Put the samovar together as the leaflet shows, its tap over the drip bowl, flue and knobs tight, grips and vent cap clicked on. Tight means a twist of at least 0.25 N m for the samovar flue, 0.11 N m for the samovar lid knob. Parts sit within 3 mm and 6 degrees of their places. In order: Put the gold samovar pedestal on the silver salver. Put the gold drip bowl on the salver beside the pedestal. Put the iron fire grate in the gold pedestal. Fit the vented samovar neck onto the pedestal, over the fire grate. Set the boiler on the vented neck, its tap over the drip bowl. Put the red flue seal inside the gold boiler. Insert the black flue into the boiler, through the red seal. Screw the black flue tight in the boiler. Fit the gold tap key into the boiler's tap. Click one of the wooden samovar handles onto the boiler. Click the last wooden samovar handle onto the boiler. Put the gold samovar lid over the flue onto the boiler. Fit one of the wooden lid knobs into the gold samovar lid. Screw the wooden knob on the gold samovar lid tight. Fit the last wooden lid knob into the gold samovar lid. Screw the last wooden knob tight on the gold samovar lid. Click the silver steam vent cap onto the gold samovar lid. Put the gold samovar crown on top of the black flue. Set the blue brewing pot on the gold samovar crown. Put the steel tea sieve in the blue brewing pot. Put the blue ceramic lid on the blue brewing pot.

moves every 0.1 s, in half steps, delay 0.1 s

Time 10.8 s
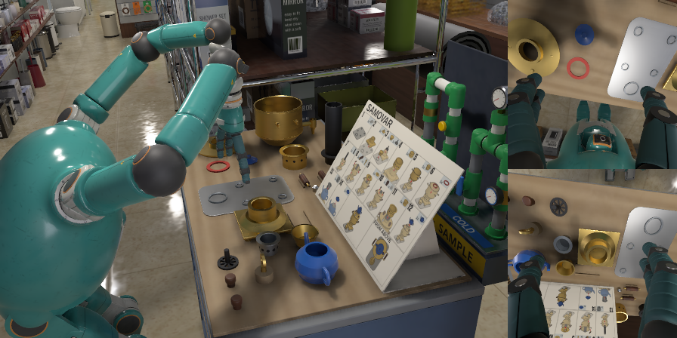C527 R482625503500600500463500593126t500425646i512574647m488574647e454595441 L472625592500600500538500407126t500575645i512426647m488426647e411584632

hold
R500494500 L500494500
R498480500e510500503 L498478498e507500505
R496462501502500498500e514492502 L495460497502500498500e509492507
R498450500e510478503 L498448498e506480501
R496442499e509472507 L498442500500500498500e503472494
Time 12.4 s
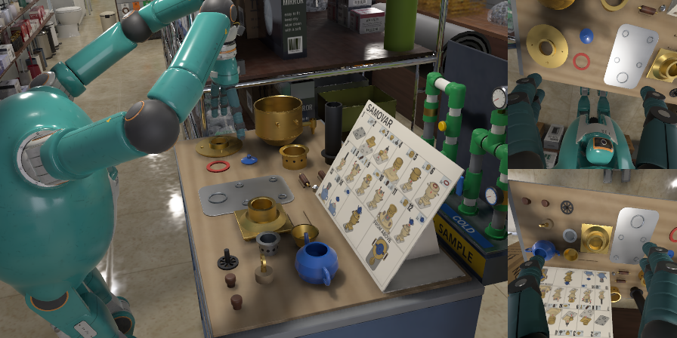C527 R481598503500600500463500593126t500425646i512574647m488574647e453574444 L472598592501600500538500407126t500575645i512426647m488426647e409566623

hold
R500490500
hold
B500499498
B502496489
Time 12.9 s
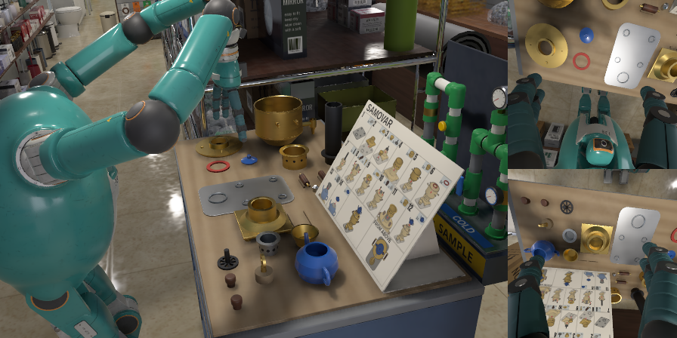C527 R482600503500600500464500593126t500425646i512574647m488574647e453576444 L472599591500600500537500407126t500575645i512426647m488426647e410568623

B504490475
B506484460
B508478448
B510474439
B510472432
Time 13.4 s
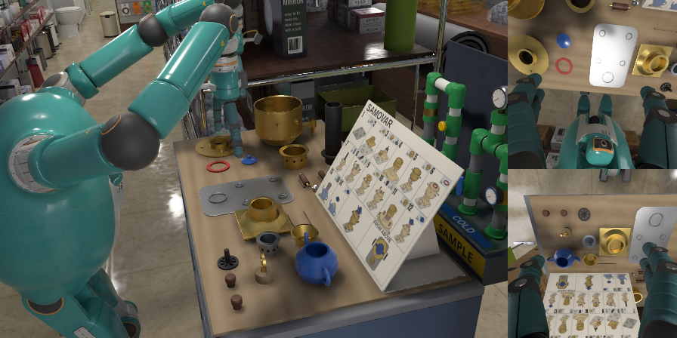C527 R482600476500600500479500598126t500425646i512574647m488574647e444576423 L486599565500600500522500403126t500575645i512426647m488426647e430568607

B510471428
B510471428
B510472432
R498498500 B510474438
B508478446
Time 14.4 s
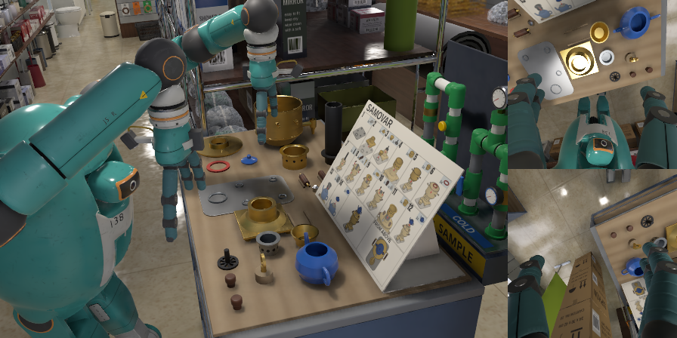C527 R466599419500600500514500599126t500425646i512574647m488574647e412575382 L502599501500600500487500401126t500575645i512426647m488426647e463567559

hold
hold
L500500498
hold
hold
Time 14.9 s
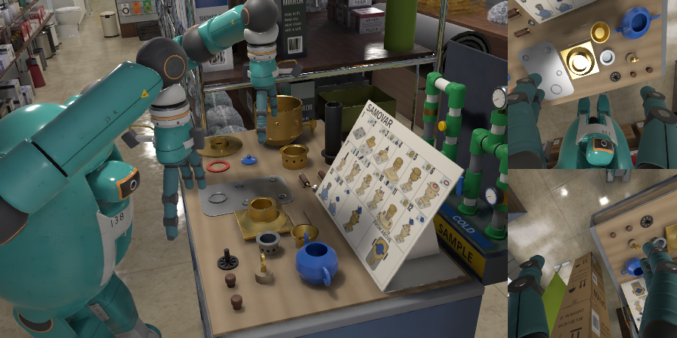C527 R466599419500600500514500599126t500425646i512574647m488574647e412575382 L502599501500600500487500401126t500575645i512426647m488426647e463567559

L494544513t500498500i500502500m500502500e504506532
L489588522t500490500i500510500m500510500e511520561
L488606528t500488500i500512500m500512500
L488604528t500489500i500511500m500511500
L486598528t500492500i500510500m500510500
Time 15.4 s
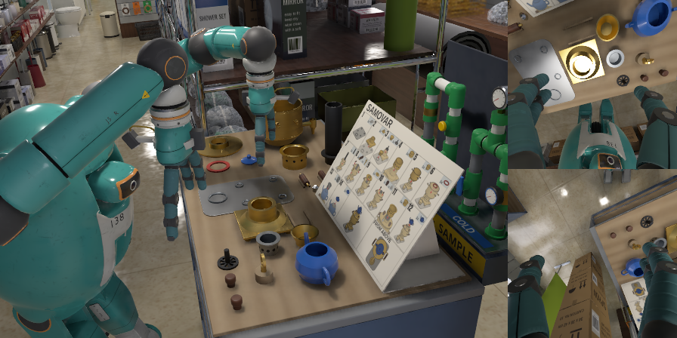C527 R466599419500600500514500599126t500425646i512574647m488574647e413576382 L499620506500600500487500401108t500563646i512438647m488438647e466574572

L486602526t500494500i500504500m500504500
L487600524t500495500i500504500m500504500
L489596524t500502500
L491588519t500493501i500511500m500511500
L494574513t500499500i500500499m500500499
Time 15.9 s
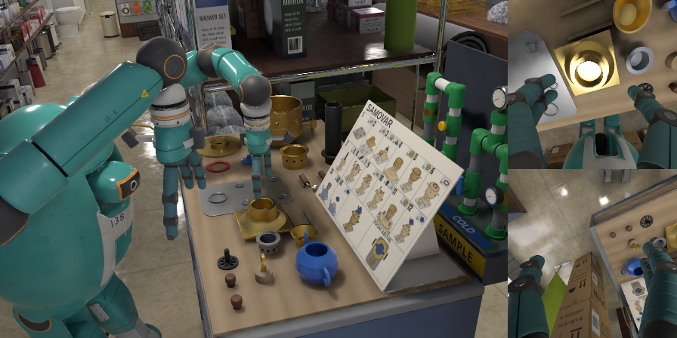C527 R466599419500600500514500599126t500425646i512574647m488574647e412576382 L496647513500600500487500401095t500558646i512446647m488446647e469587582

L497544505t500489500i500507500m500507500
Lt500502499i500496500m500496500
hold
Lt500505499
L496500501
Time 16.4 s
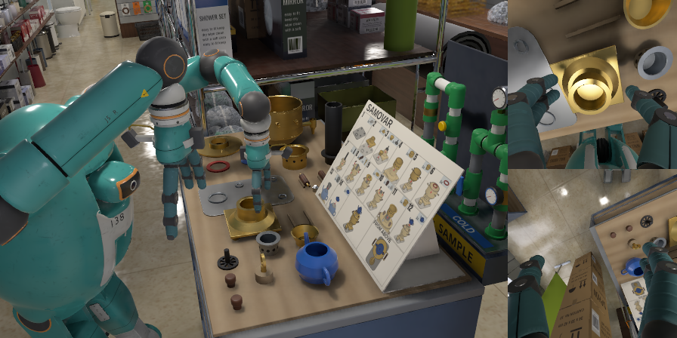C527 R466599419500600500514500599126t500425646i512574647m488574647e412576382 L496653514500600500487500401093t500556646i512446647m488446647e469589583

L475498506
L455496508
L467496507
hold
hold
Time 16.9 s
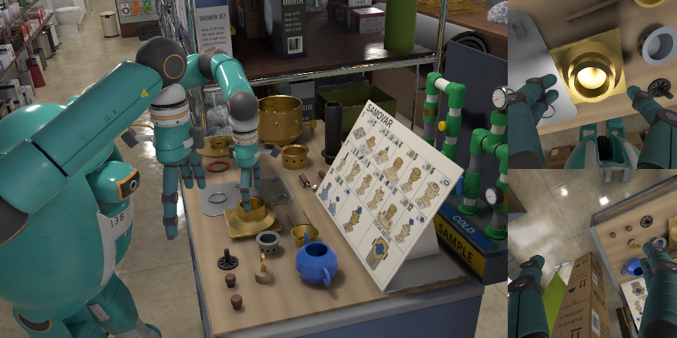C527 R466599419500600500514500599126t500425646i512574647m488574647e412576382 L489652515500600500487500401094t500556645i512445647m488445647e468588586

L500502500
L498504500t500492500i500503500m500503500
L498516500i500504500m500504500
R500500500 L498532500i500504500m500504500
L500542498t500499500i500504500m500504500
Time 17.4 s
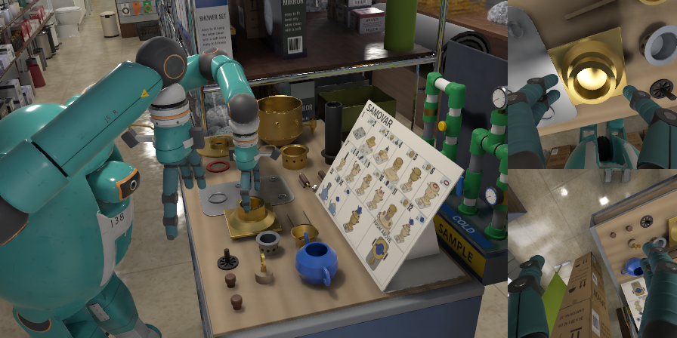C527 R466599419500600500514500599126t500425646i512574647m488574647e412576382 L489656515500600500487500401084t500549645i512449647m488449647e468590586

L500538498i500505500m500505500
L500524500t500499500
Lt500498500i500505500m500505500
Lt500497500i500505500m500505500
Lt500497500i500505500m500505500
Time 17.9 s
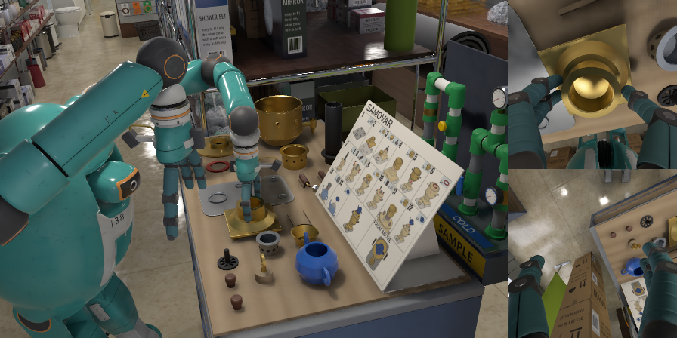C527 R466599419500600500514500599126t500425646i512574647m488574647e413576382 L489661515500600500487500401076t500548645i512455647m488455647e469593586

Lt500497500i500505500m500505500
Lt500497500i500505500m500505500
Lt500497500i500505500m500500499
Lt500495500i500499500m500499500
Lt500495500i500499500
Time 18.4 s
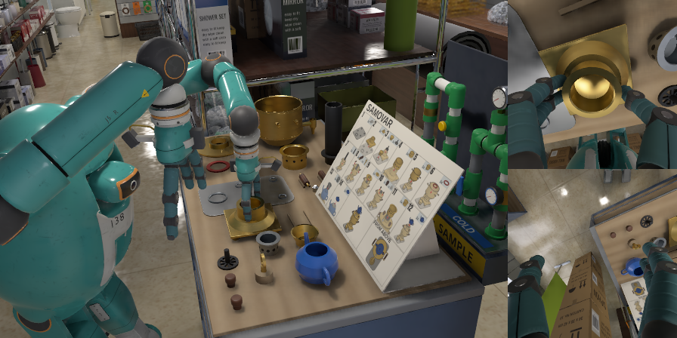C527 R466599419500600500514500599126t500425646i512574647m488574647e413576382 L489661515500600500487500401068t500543645i512459647m488458646e469593586

Lt500495500
Lt500496500i500505500m500505500
Lt500485498i500515498m500514499
L500498502t500475494i500523496m500522497
L502484512t500473493i500523496m500522496
L504468528t500470492i500524495m500523495
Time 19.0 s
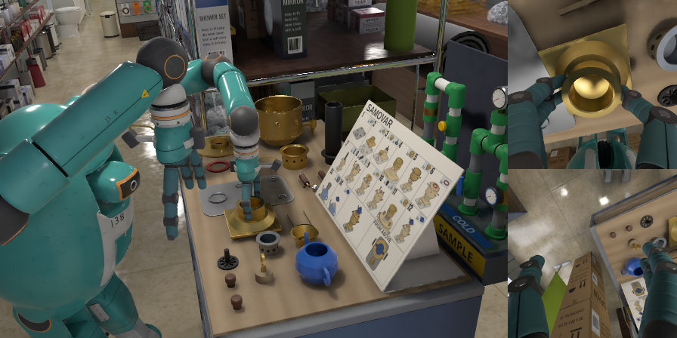C527 R466599419500600500514500599126t500425646i512574647m488574647e413576382 L489661515500600500487500401063t500540645i512460647m488460647e469593587

L508466553
L509472578500498500500m500523496
L514480597
L515486605500498500500
L514492603
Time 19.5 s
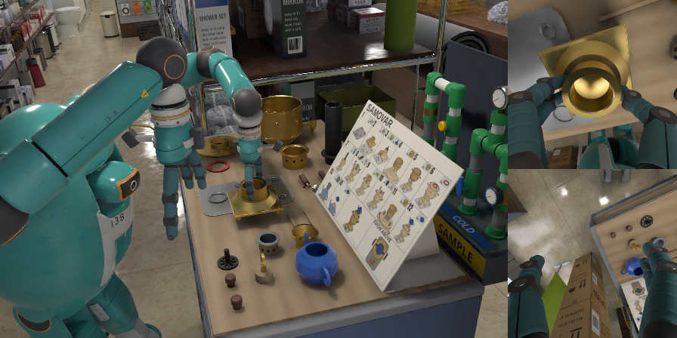C527 R466599419500600500514500599126t500425646i512574647m488574647e412576382 L492655535500600500488500401063t500540645i512460646m488460647e460590605

L513494595502498502500
L511504575
L507512551
L504508526
L501500508
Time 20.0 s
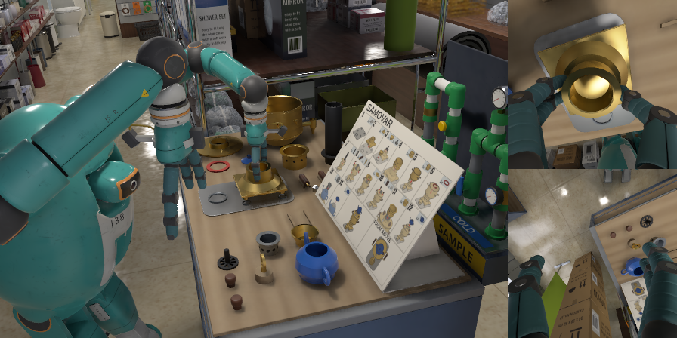C527 R466599419500600500514500599126t500425646i512574647m488574647e413576382 L495656555499600501489500401063t500539645i512460646m488460647e453591616

hold
hold
L498506500500498500500
L500512500
L500514502
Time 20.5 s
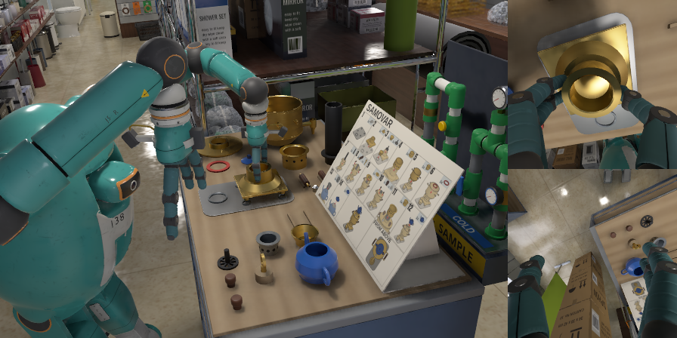C527 R466599419500600500514500599126t500425646i512574647m488574647e413576382 L495658556499600501490501401063t500539645i512460646m488460647e453591616

L500512500498500500500
hold
hold
hold
L500500500t500485498i500512499m500512499
L500498500t500501500i500501500m500501500
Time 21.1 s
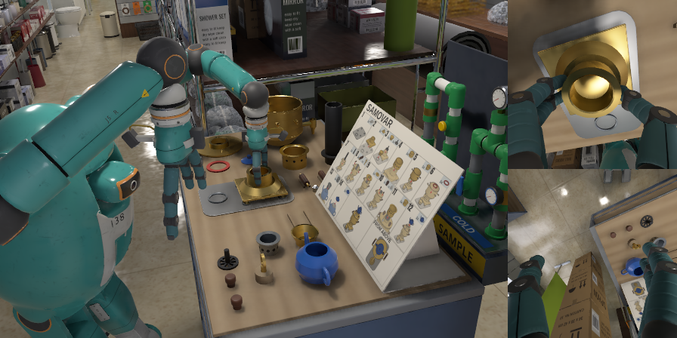C527 R466599419500600500514500599126t500425646i512574647m488574647e412576382 L495660556499600500490500401063t500540645i512460647m488460647e453592616

Lt500501500i500499500m500499500
Lt500502500i500497500m500497500
Lt500503500i500496500m500496500
L498498500t500508500i500492500m500492500
L498484500t500509500e498486498
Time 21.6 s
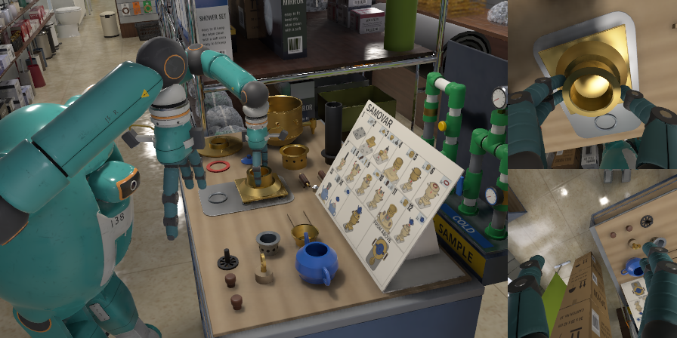C527 R466599419500600500514500599126t500425646i512574647m488574647e413576382 L495660556499600500490500401071t500544646i512456647m488456647e453592616

L500468500t500506500
L500460500
L500462500
L500476500
L500492500
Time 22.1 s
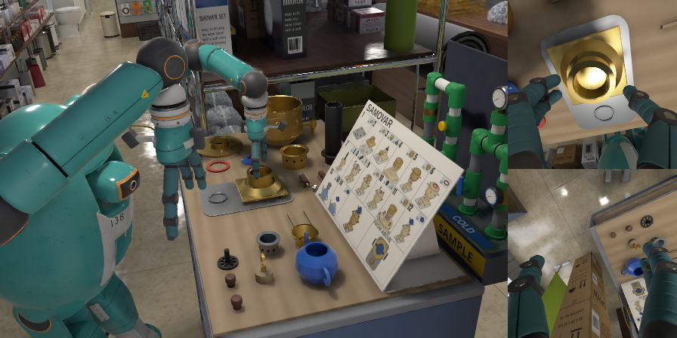C527 R466599419500600500514500599126t500425646i512574647m488574647e412576382 L495651555499600500490500401084t500551646i512451647m488450647e452588616

hold
hold
L518484457500510500500t500502500i500497500m500498500
L538470412500522500500
L547478390500526500500i500498500
L547494390500526498500
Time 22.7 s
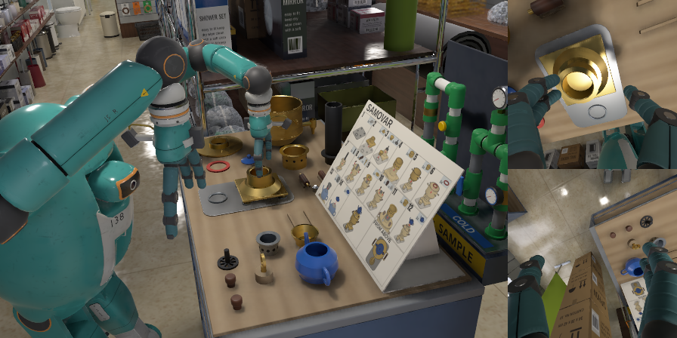C527 R466599419500600500514500599126t500425646i512574647m488574647e412576382 L501647540499600500477499403087t500552646i512448647m488449647e461588603

L545506391500526498500e548506394
L545514391500526498500
L547520390500526498500
L547524390500526498500
L546522395500524498500
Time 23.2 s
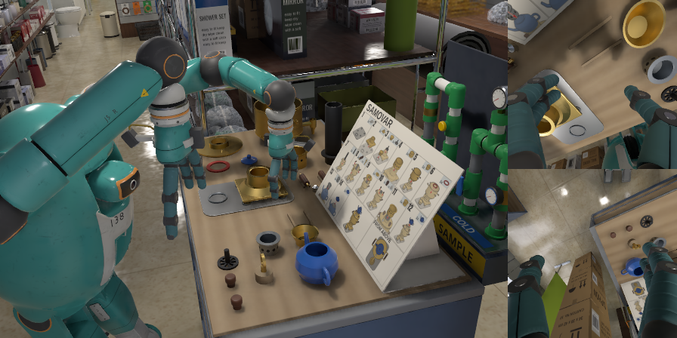C527 R466599419500600500514500599126t500425646i512574647m488574647e412575382 L512650513499600500456500410087t500553646i512448647m488448647e471593571

L541524403500522498500
L532536425499518496500
L523542448499512496500
L513528476500506498500
L505510493
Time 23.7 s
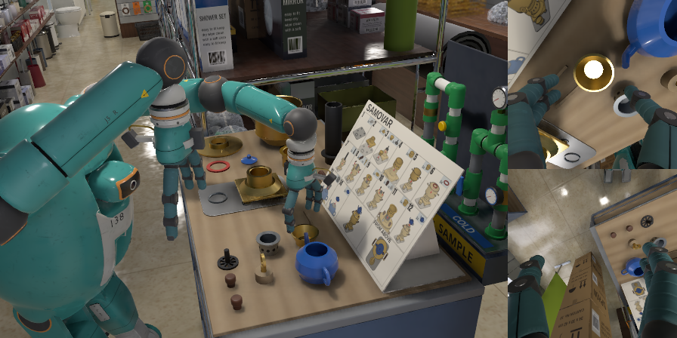C527 R466599419500600500514500599126t500425646i512574647m488574647e412575382 L521659492499600500442500419087t500553646i512448647m488448647e470600546

hold
hold
L500514502t500495500i500504500m500503500
L502528502t500494500m500504500
L502534502i500505500
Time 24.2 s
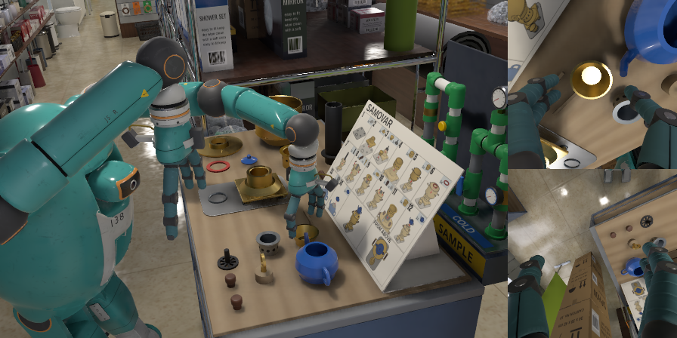C527 R466599419500600500514500599126t500425646i512574647m488574647e412575382 L521661492500600500442500419084t500550646i512450647m488450647e471601547

L500530500498500498500i500505500m500504500
L500518500i500505500m500504500
Lt500499500i500505500m500504500
Lt500498500i500505500m500505500
Lt500497500i500505500m500505500
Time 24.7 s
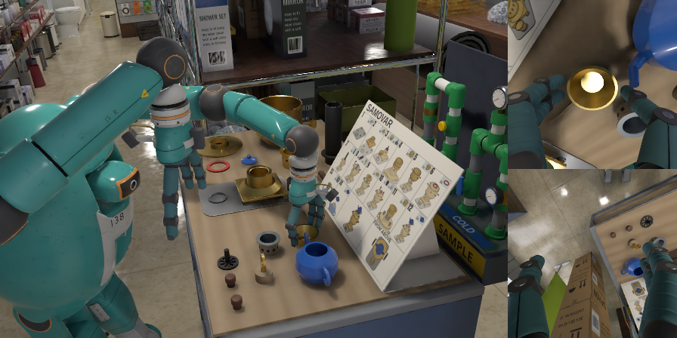C527 R466599419500600500514500599126t500425646i512574647m488574647e412575382 L522666492501600499442500419074t500547646i512457647m488455647e471603548

Lt500497500i500505500m500505500
Lt500496500i500505500m500505500
Lt500495500i500505500m500505500
Lt500495500i500505500m500505500
Lt500500499i500501500m500505500
Lt500497500i500502500m500502500
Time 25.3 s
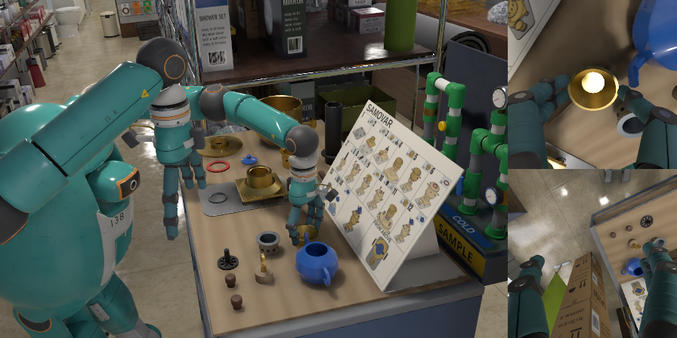C527 R466599419500600500514500599126t500425646i512574647m488574647e412575382 L522666492501600499442500419063t500543645i512463647m488463647e471603548

Lt500494499i500504499m500503499
hold
L498496500t500493499i500505499m500504499
L489480510
L479462521500498500500m500505500
L461456540500496500500t500494500
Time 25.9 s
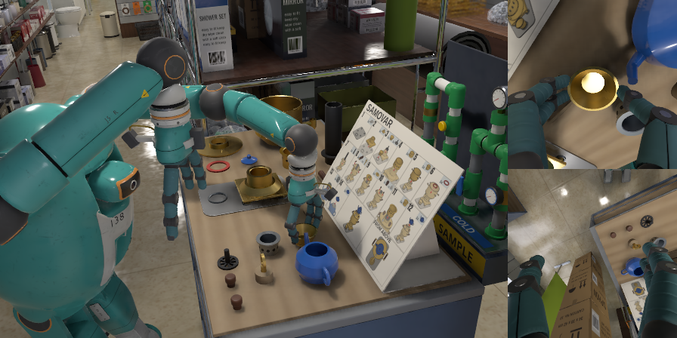C527 R466599419500600500514500599126t500425646i512574647m488574647e412575382 L520663494501600499442500419061t500541645i512464646m488463646e472601553

L443462556500494500500
L429468571500494502500
L422472578500494502500
L420480580500492502500
L419488582500492502500
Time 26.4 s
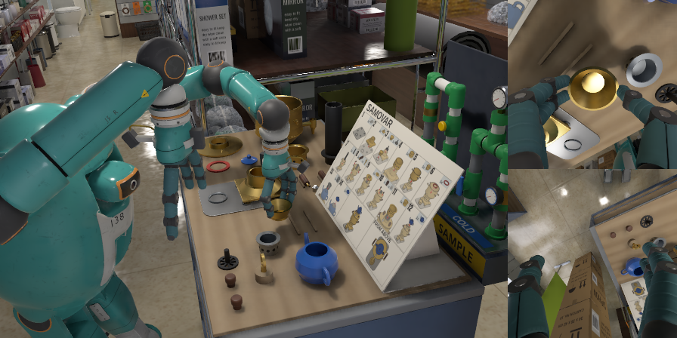C527 R466599419500600500514500599126t500425646i512574647m488574647e412575382 L503654511502600499446500416061t500541646i512464646m488463647e470593582

L419496582500492502500e465480598
L419502582500492502500e458482593
L416508580500494502500e454490589
L418514580500494502500e449494586
L422518578501494504500
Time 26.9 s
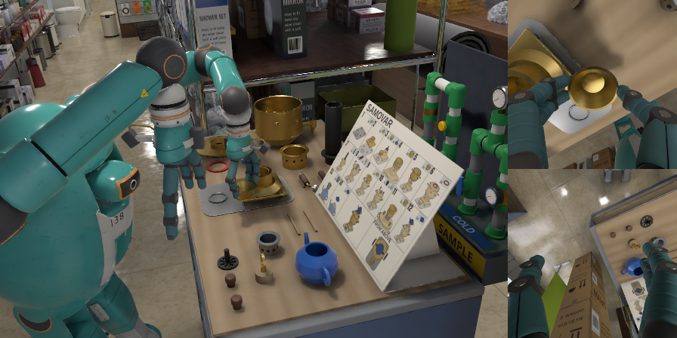C527 R466599419500600500514500599126t500425646i512574647m488574647e412575382 L480654533502600499452500412061t500541646i512464646m488463647e458589608

L427522573501494504500
L441526557500494502500
L459528540
L479520521500498502500
hold
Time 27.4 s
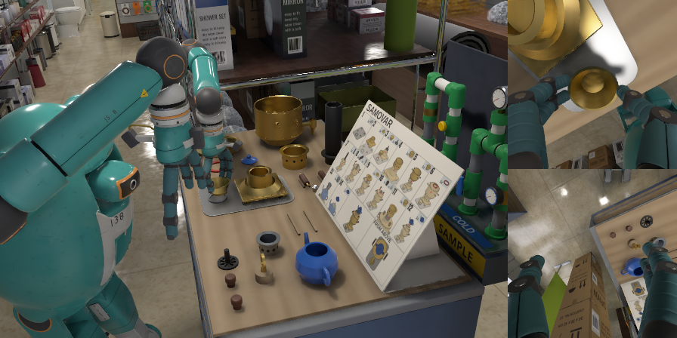C527 R466599419500600500514500599126t500425646i512574647m488574647e412575382 L465661549501600499456500410061t500541646i512464646m488463647e447590621

L500500500
hold
L500500500
L500506500500500502500
L502514498
L502516498500500502500
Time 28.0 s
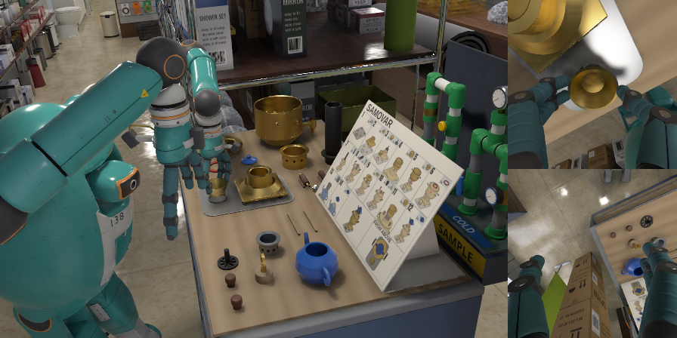C527 R466599419500600500514500599126t500425646i512574647m488574647e412575382 L465662549500600499457499410061t500541646i512464646m488463647e448591621

L500514500500500502500
L500508500
hold
hold
L500502500t500495500i500503500m500503500
L500504500t500498500i500501500m500501500
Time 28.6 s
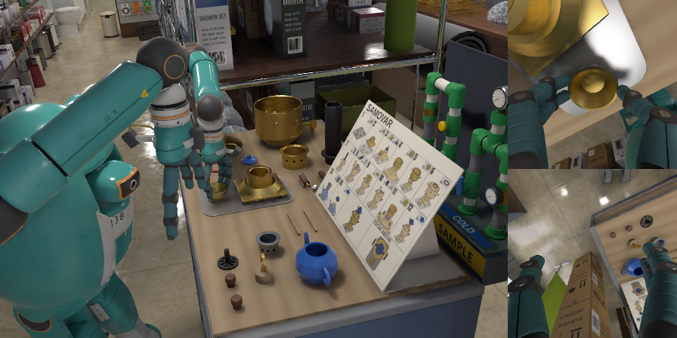C527 R466599419500600500514500599126t500425646i512574647m488574647e412575382 L465665549499600500457499410061t500541646i512464646m488463647e449592620

Lt500501500i500499500m500499500
Lt500502500i500498500m500498500
L500500500t500503500i500497500m500497500
L500498500t500504500i500496500m500496500
L500484500t500507500i500490500m500491500
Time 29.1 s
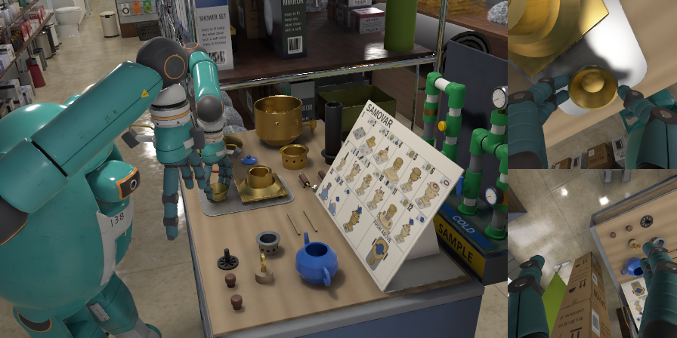C527 R466599419500600500514500599126t500425646i512574647m488574647e412575382 L465665549499600500457499410067t500544646i512461647m488460647e449592620

L500468500t500505500
L500462500
L500466500
L500480500
hold
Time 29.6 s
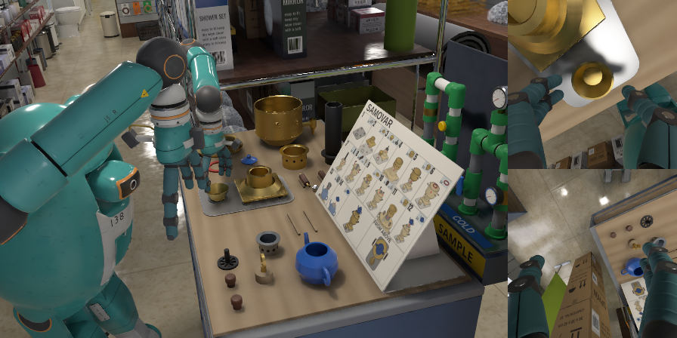C527 R466599419500600500514500599126t500425646i512574647m488574647e412575382 L465657549499600499457499410080t500549646i512452647m488452647e447589621

hold
hold
L506496455t500491500i500508500m500508500e535496463
L512494410t500487500i500512500m500511500e568496422
L515494391i500512500m500511500
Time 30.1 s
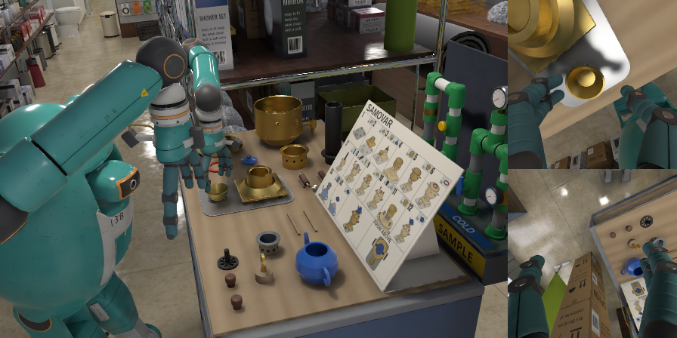C527 R466599419500600500514500599126t500425646i512574647m488574647e412575382 L466657540499600499457499410067t500542646i512458647m488458647e455588613

L515494393500500498500t500490500i500512500m500512500
L514492395500500498500t500488500i500512500m500512500
L514492395t500488500i500512500m500512500
L514494395t500487500i500512500m500513500
L514494395500500498500t500498499i500501499m500502499e526496397
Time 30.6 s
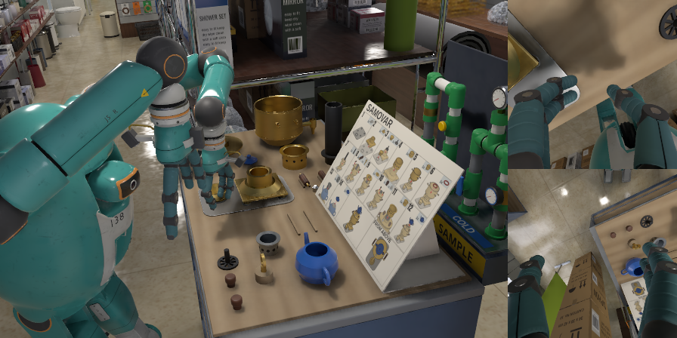C527 R466599419500600500514500599126t500425646i512574647m488574647e412575382 L470655510499600500457500410033t500525646i512476647m488475647e469590584

L514494395t500494498i500504499m500505498e518494397
L514494395t500498500i500502500m500502500e510498400
L512496401t500495500i500503500m500504500
L512502411t500494498i500504499m500505499
L509516432t500498500i500502500m500502500
